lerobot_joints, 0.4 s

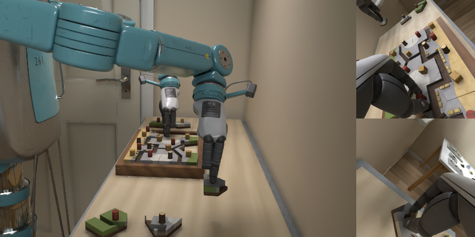R joints 83 32 -92 76 61 -110 143, 524 -311 112, 0 0 -100, -18 -98 0, 2, tips 15 35 124, 16 60 125, 6 44 70. L joints 86 45 -108 96 109 -38 -43, 444 143 63, -4 1 -100, -17 99 2, 3, tips 15 -34 125, 16 -60 125, 7 -44 71. Torso joints 375. Base. Camera 421 -944 377, 5 97 -24, 100 -5 2
{"right_j1.pos": 83.2, "right_j2.pos": 32.4, "right_j3.pos": -92.2, "right_j4.pos": 76.4, "right_j5.pos": 60.9, "right_j6.pos": -110.0, "right_j7.pos": 143.3, "right_grip.pos": 2, "right_thumb_x.pos": 15.0, "right_thumb_y.pos": 35.1, "right_thumb_z.pos": 124.3, "right_index_x.pos": 15.6, "right_index_y.pos": 59.7, "right_index_z.pos": 125.3, "right_middle_x.pos": 6.2, "right_middle_y.pos": 43.7, "right_middle_z.pos": 70.4, "left_j1.pos": 86.3, "left_j2.pos": 45.1, "left_j3.pos": -108.2, "left_j4.pos": 96.1, "left_j5.pos": 109.1, "left_j6.pos": -38.2, "left_j7.pos": -43.4, "left_grip.pos": 3, "left_thumb_x.pos": 15.1, "left_thumb_y.pos": -34.3, "left_thumb_z.pos": 124.9, "left_index_x.pos": 15.6, "left_index_y.pos": -60.3, "left_index_z.pos": 125.4, "left_middle_x.pos": 6.6, "left_middle_y.pos": -44.2, "left_middle_z.pos": 70.8, "t1.pos": 374.6, "forward.pos": 0.0, "left.pos": 0.0, "turn_left.pos": 0.0}

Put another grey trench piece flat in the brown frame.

{"right_j1.pos": 85.6, "right_j2.pos": 27.6, "right_j3.pos": -97.4, "right_j4.pos": 92.5, "right_j5.pos": 55.1, "right_j6.pos": -105.4, "right_j7.pos": 133.8, "right_grip.pos": 0, "right_thumb_x.pos": 15.2, "right_thumb_y.pos": 37.9, "right_thumb_z.pos": 123.5, "right_index_x.pos": 15.9, "right_index_y.pos": 57.0, "right_index_z.pos": 125.3, "right_middle_x.pos": 6.2, "right_middle_y.pos": 43.5, "right_middle_z.pos": 70.2, "left_j1.pos": 91.6, "left_j2.pos": 46.8, "left_j3.pos": -109.2, "left_j4.pos": 99.6, "left_j5.pos": 110.3, "left_j6.pos": -40.0, "left_j7.pos": -40.5, "left_grip.pos": 13, "left_thumb_x.pos": 15.0, "left_thumb_y.pos": -28.2, "left_thumb_z.pos": 124.9, "left_index_x.pos": 14.7, "left_index_y.pos": -65.9, "left_index_z.pos": 125.4, "left_middle_x.pos": 6.6, "left_middle_y.pos": -44.3, "left_middle_z.pos": 72.9, "t1.pos": 373.7, "forward.pos": 0.0, "left.pos": 0.0, "turn_left.pos": 0.0}
